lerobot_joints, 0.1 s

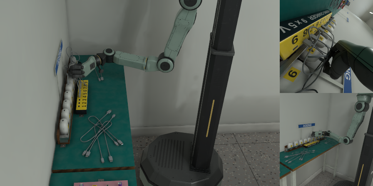R joints 0 8 89 78 -49 -163, 717 163 136, 98 18 -10, -18 98 0, 0, tips 20 47 129, 25 64 131, 8 54 76, -13 52 68. Torso joints 655. Base. Camera 91 1732 1114, 11 -82 -56, -99 -16 4
{"j1.pos": 0.0, "j2.pos": 8.2, "j3.pos": 88.9, "j4.pos": 77.6, "j5.pos": -49.1, "j6.pos": -163.1, "grip.pos": 0, "thumb_x.pos": 20.5, "thumb_y.pos": 47.3, "thumb_z.pos": 128.9, "index_x.pos": 24.8, "index_y.pos": 64.2, "index_z.pos": 131.4, "middle_x.pos": 8.2, "middle_y.pos": 53.6, "middle_z.pos": 76.4, "ring_x.pos": -13.4, "ring_y.pos": 51.9, "ring_z.pos": 67.9, "t1.pos": 655.2, "forward.pos": 0.0, "left.pos": 0.0, "turn_left.pos": 0.0}

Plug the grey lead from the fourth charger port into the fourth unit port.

{"j1.pos": -0.1, "j2.pos": 8.3, "j3.pos": 88.1, "j4.pos": 77.7, "j5.pos": -49.0, "j6.pos": -163.6, "grip.pos": 0, "thumb_x.pos": 23.5, "thumb_y.pos": 55.3, "thumb_z.pos": 124.9, "index_x.pos": 26.8, "index_y.pos": 56.2, "index_z.pos": 126.4, "middle_x.pos": 8.2, "middle_y.pos": 53.7, "middle_z.pos": 75.9, "ring_x.pos": -13.4, "ring_y.pos": 51.8, "ring_z.pos": 68.0, "t1.pos": 654.9, "forward.pos": 0.2, "left.pos": 0.0, "turn_left.pos": 0.0}
